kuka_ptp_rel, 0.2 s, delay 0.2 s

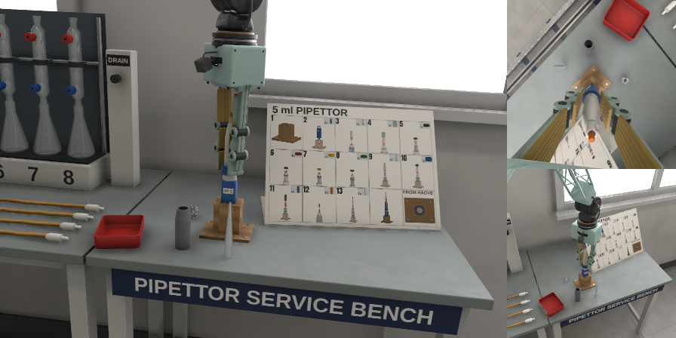R joints -36 47 99 0 35 -3, 684 468 166, 0 0 -100, -62 78 0, 36. Torso joints 145. Base. Camera 835 -448 430, -10 95 -29, 99 12 5

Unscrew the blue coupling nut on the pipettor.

PTP_REL {A1 0.14, A2 -0.09, A3 0.23, A4 0.51, A5 -0.42, A6 -17.91}
GRIP(26.7)
